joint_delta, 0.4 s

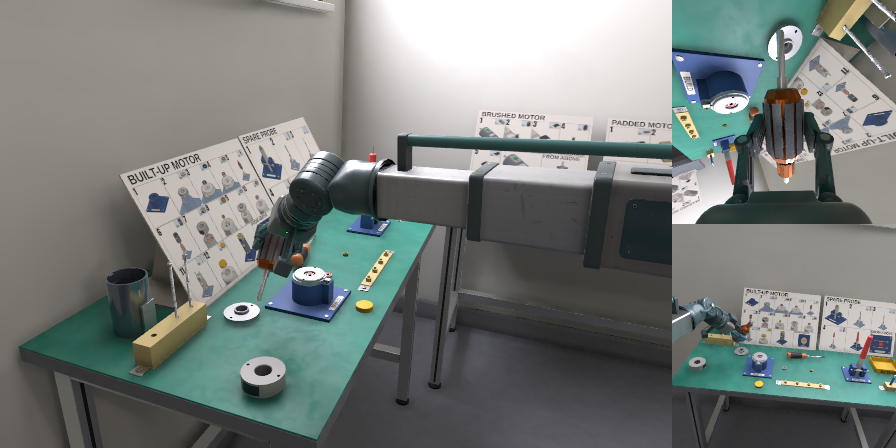R joints 10 86 103 103 -27 -46 69, 835 -215 155, 57 -43 -70, 80 47 37, 47. Torso joints 651. Base. Camera 452 498 500, 33 -88 -35, -93 -35 2

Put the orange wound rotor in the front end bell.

R513473487487282594539490 B500500500
